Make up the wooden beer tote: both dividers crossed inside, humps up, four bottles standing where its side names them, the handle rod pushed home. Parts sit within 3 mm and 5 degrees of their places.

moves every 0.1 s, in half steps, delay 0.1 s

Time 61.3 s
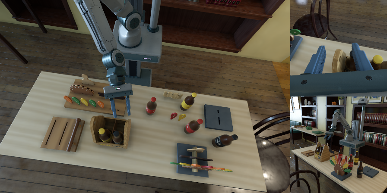C563 R495644299520552417402502478058e450558407

R614502535499486502500
R618506528500486500500
R619506520500486500500
R617504510500488500500
R620502500498490499500
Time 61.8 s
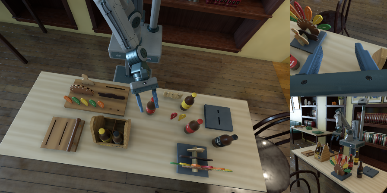C563 R525645305529553420406501466058e462556400

R620500491498490499500
R619498484500490500500
R616498476501490498500
R617500474501492498500
R614504470499492497500
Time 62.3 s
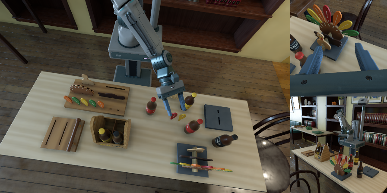C563 R555645301536552423409502459058e477561387

R617508474498492499500
R615516478498490499500
R614522479498490499500
R611530480498490499500
R611536482500490500500
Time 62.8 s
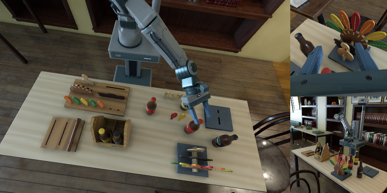C563 R584649295542551425412502452058e495572375

R611544487499490502500
R607548489497490501500
R604552492497490501500
R602554491498490499500
R592548493498490499500
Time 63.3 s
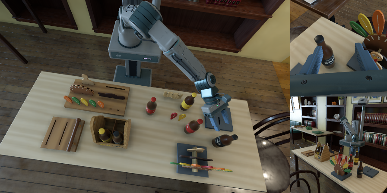C563 R611662292548551429417501444058e514588366

R573540495497492501500
R546524496
R521510499
hold
hold
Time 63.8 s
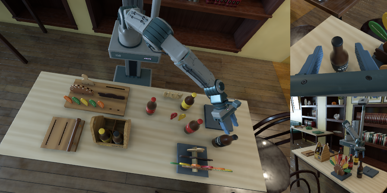C563 R622668291550550430419500442058e522596365

hold
hold
R512518488501498498500
R525538476
R531554468501500498500
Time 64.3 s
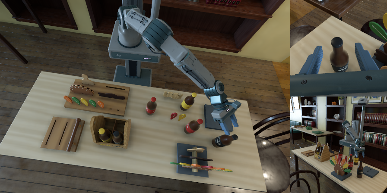C563 R624671289551550430419501441058e524601363

R531548468501500498500
R525540470
R519534474
R510520485
R504506495
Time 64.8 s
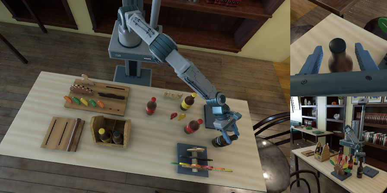C563 R630681282552550431419501441058e531613362

hold
R500500500500500500460
R500500500500500500460
R498498499500500500460
R499498502500500500472
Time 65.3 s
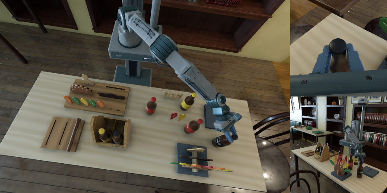C563 R630681282552550431419501441026e532613363

hold
hold
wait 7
R492470503
R483440507501496498500
R464408514500492496500
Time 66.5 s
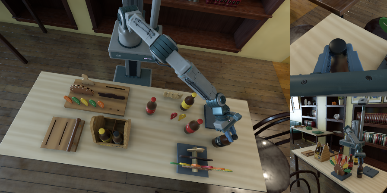C563 R630678282552551431419501441026e530608363

R447400523499488493500
R437394525499488493500
R436394527499488493500
R438394528499486493500
R438396528500486491500
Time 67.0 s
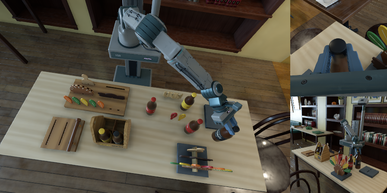C563 R616654288561548437426506433026e509587366

R436396527500486491500
R436396527500488491500
R436396527499488493500
R434396526499486493500
R427402523499486493500
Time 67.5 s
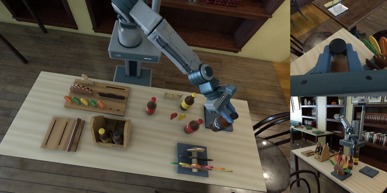C563 R600629295571544445435511425026e491569377

R417416516501488494500
R403440504500490496500
R391464492500490500500
R382490483499492502500e422498518
R379506480498496504500e421508511
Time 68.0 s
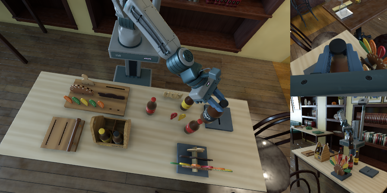C563 R577614297577543453443513419026e475560388

R378518486496500503500e418512514
R379520498495504502500e420508524
R385522518493508501500
R387522532490512502500
R390524545489514504500
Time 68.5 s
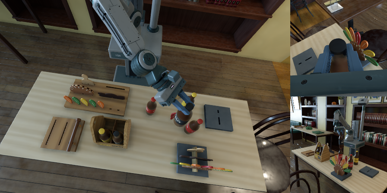C563 R547619297574543448440507420026e453563396

R392524550489516504500
R394524554489518504500
R394524554489518504500
R394524554489516504500
R394524549491514505500
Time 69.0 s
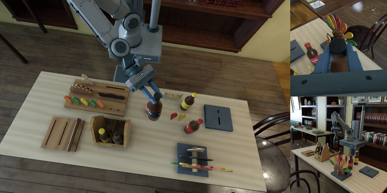C563 R520626310562541434428497430026e426573412

R391526543495510511500
R388532530499506515500
R389542509506502520500
R396548481511500519500
R424552446513502506500
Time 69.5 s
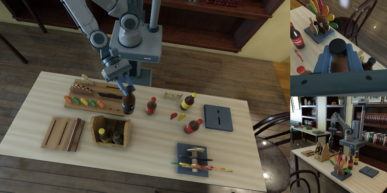C563 R492634317553548430425487435026e425567428

R459556425511506490500
R481554424509510482500
R491548440508510484500
R499540466505506489500
R502536483503504495500
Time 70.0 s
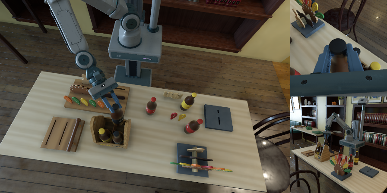C563 R483648302553550431421499438026e421578412

R501522494
R502506501
hold
hold
hold
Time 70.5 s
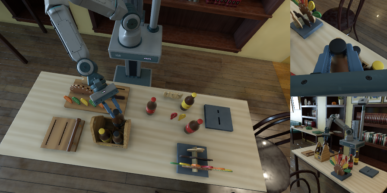C563 R483652300553549431421501439026e419581410

hold
R504508500498498499500
R507520499
R505532498
R503536499
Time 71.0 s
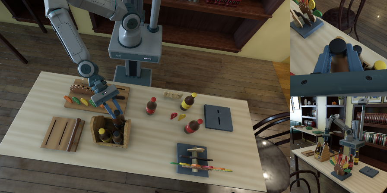C563 R484656300554549431421500439026e416586409

R502542501
R499548502
R499558502
R499566502
R502562501
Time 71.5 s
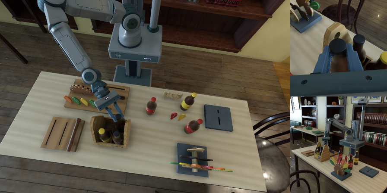C563 R484670300553549431421500439026e410601405

R502550501
R501534503
R499524502
hold
R500502500
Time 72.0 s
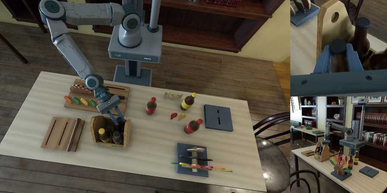C563 R484679300554549431421500439026e407611404

hold
hold
hold
R499500502
R499504502
R500498500
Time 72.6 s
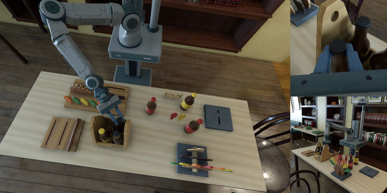C563 R484679300554549431421500439026e407611404

R500498500
hold
hold
hold
hold
R499498502500500500510
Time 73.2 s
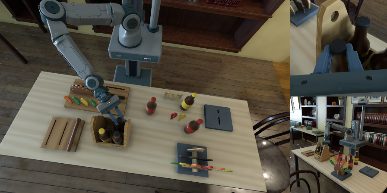C563 R484679300554549431421500439026e407611404

R500500500
hold
R492490512
R475472533
R469448547
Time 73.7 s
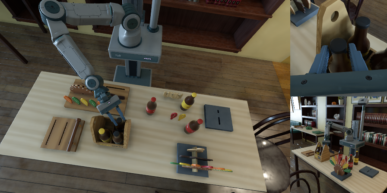C563 R484677301554549431421500439036e406608407

R477434549
R517440539502504501500
R568462528502508501500
R604478519502510501500
R615484515502510501522
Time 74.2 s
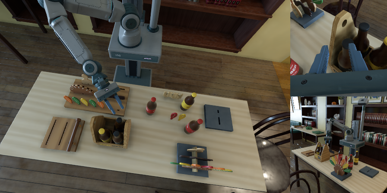C563 R488665311551550430419501442036e407601412

R616484518502510501500
R617488520502512501500
R615490524504512502500
R612492529503512504500
R611494533503512504500
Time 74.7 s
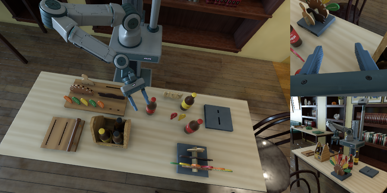C563 R517662316543553427414501450058e417607390

R611498538502512501500
R609500541502510501500
R606502547502510501500
R604504552504512502500
R602508556504512502500
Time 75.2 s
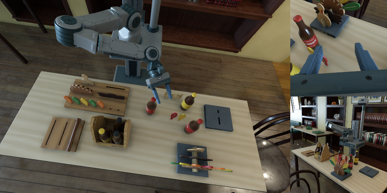C563 R545662327535555424409501458058e443606367

R600512559504512502500
R598512560502512501500e648510445
R597514562504510502500
R596516564504510502500
R583514558502510501500
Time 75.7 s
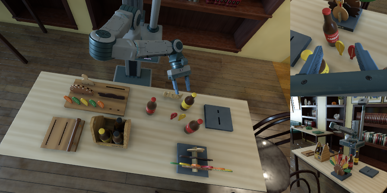C563 R570665342527558423405500468058e480607354

R566510547502508501500
R542506529
hold
hold
R498500499
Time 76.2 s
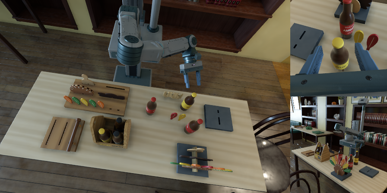C563 R582667350523558422404500472058e496609354

hold
hold
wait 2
R501500498
hold
hold
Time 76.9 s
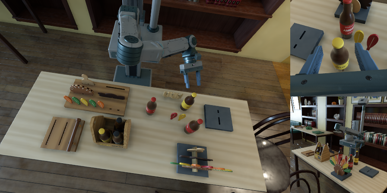C563 R582667350523559422404500472058e496609354

R501504498
R505522489500502500500
R509540476e508532493
R514552467
R513552464
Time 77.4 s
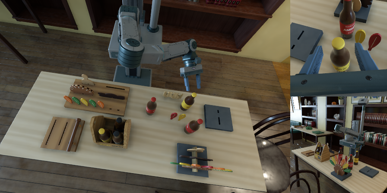C563 R584674346522559422404500473058e497614352

R511546468
R509536473
R505522485
hold
hold
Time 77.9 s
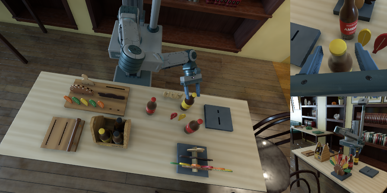C563 R586682340522559422404500473058e498618351

R500498500500500500460
R500498500500500500460
R500500500500500500460
R500500500500500500474
hold
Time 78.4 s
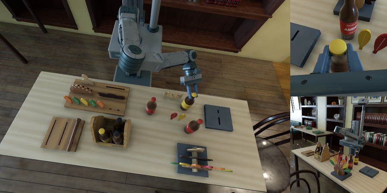C563 R586682340522559422404500473026e498618351

hold
R494470499500502500500
R485440495500506500500
R469406490501514498500e469450509
R453394486499520497500e463446513
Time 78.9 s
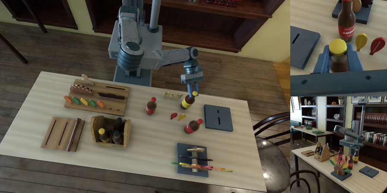C563 R583672339519560422403500477026e494612353

R446388483496522498500e459442516
R445386480496522498500
R445386480498524499500e462418533
R442388481498524499500e463404544
R437390483496524498500e460396556
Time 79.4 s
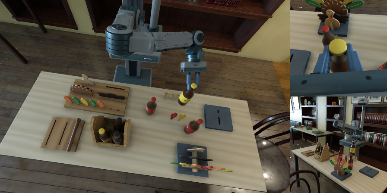C563 R569644335503560420400501496026e484594359

R428398483496524500500e453404562
R411414486495524502500
R398434491496522503500e431436560
R383456495496522505500e424442566
R377472498495520506500
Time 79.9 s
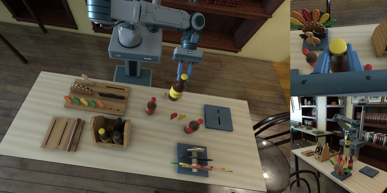C563 R546625332487558419401500516026e468575375

R376486500495518506500
R376488496497518505500e411494546
R375492493497518505500e412504544
R375494489498518504500e413512547
R378498481497518501500e415516548
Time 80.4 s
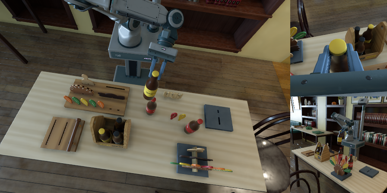C563 R515623331472555421405496531026e446573387

R379500475498518499500e419520548
R381502472498518499500e425524546
R381506470498518499500e431528547
R386512465499518497500e439530539
R392522457501518498500e450532529
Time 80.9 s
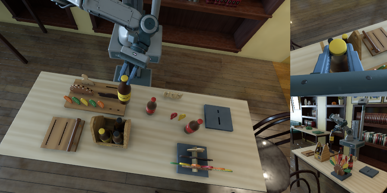C563 R485624323460554426411497546026e427580399

R408540447502518496500
R427562440503516495500
R450576434503516495500
R468582433503514495500e501552447
R482572445503510495500
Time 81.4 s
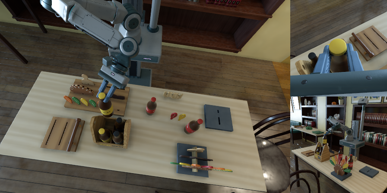C563 R467640308452557433419500558026e423591394

R490562460503506495500
R495546478
R501538489501502498500
R503522499
hold
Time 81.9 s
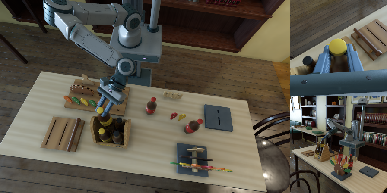C563 R465652302452560436421501561026e423598388

hold
hold
hold
R499508502497500501500
R500520504496498503500
R500534504
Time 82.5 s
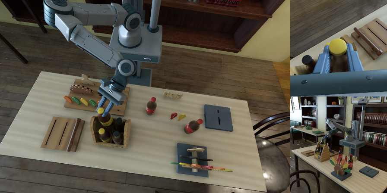C563 R465655302451558435420501561026e423599388

R501538503e497526488
R499544502
R500548500
R502558501
R504566502
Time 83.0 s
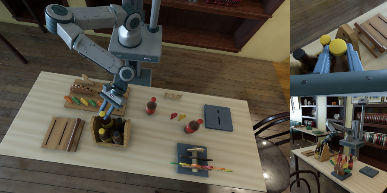C563 R465667302451558435420501560026e422606384

R501562503
R499548502
R501534503e498528490
R502524501
R502512501
